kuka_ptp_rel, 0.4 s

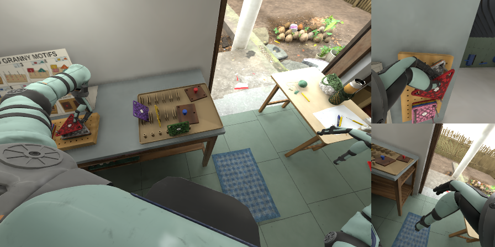R joints 19 22 32 108 110 -138 42, 421 -337 175, -15 40 -91, 94 34 0, 81, tips 13 -10 103, 18 89 104, 3 90 105. L joints 37 69 -50 43 130 -135 23, 253 611 93, -98 2 -20, -19 11 97, 2, tips 13 -32 104, 18 -46 105, 3 -47 105. Torso joints 285. Base. Head 20 54. Camera 103 26 618, 48 20 -85, 34 -94 -3

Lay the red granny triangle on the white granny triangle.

L: PTP_REL {A1 0.28, A2 -1.52, A3 0.12, A4 -2.26, A5 -1.79, A6 1.05, A7 -1.64}
L: GRIP(0.0)
